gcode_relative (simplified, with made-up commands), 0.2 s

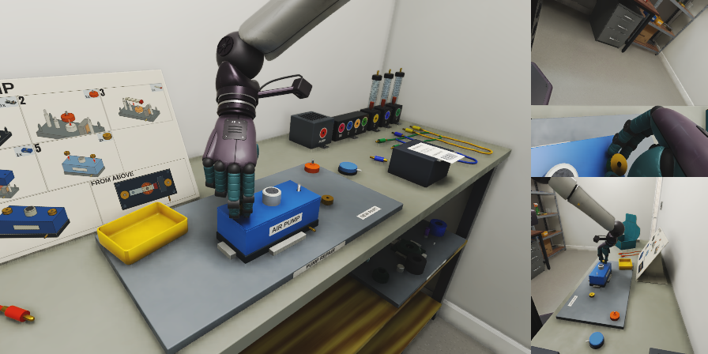R 482 284 98, 1 0 -100, -90 44 -1, 18, tips 15 29 124, 23 61 125, 6 64 125, -10 41 61, -22 40 55. Camera 72 455 369, 80 -41 -45, -43 -90 5

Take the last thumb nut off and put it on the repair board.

G91 G1 X-0.3 Y0.2 Z2.3 A0.2 B0.0 C1.6 S3.4
